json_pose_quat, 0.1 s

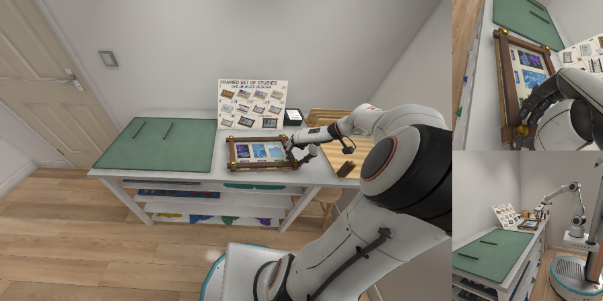R 539 -93 73, 1 -1 -100, 41 91 -1, 27, tips 21 42 176, 34 90 178, 9 90 178, -14 57 94, -30 56 84. Base. Camera 22 167 609, 70 10 -71, 15 -99 0
{"arm": {"position": [0.539, -0.093, 0.073], "rotation": [0.008, 0.209, 0.978, -0.005], "gripper": 0.027, "thumb": [0.021, 0.042, 0.176], "index": [0.034, 0.090, 0.178], "middle": [0.009, 0.090, 0.178], "ring": [-0.014, 0.057, 0.094], "little": [-0.030, 0.056, 0.084]}, "base": [0.000, 0.000, 0.000]}

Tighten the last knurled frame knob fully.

{"arm": {"position": [0.539, -0.093, 0.070], "rotation": [-0.005, 0.127, 0.992, 0.000], "index": [0.034, 0.091, 0.178]}}
